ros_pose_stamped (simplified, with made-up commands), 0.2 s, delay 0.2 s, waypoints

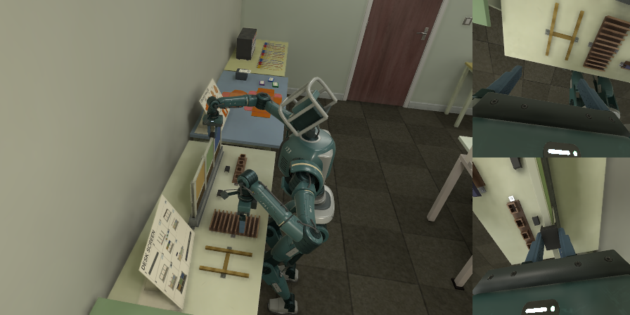R 557 -277 290, 1 0 -100, 100 0 1, 28. L 269 420 353, 0 0 -100, 0 -100 0, 110. Base. Camera 192 1373 1342, 11 -81 -58, -98 -17 5
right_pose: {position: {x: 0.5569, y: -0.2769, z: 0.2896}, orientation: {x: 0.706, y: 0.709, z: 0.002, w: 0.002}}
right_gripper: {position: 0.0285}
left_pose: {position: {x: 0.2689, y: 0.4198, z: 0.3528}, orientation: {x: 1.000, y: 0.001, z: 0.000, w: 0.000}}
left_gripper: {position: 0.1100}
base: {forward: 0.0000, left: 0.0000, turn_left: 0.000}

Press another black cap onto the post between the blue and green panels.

right_pose: {position: {x: 0.5571, y: -0.2772, z: 0.2885}, orientation: {x: 0.707, y: 0.707, z: 0.000, w: 0.003}}
right_gripper: {position: 0.0425}
left_pose: {position: {x: 0.2691, y: 0.4196, z: 0.3526}, orientation: {x: 1.000, y: 0.001, z: 0.000, w: 0.000}}
base: {forward: 0.0000, left: 0.0003, turn_left: 0.000}
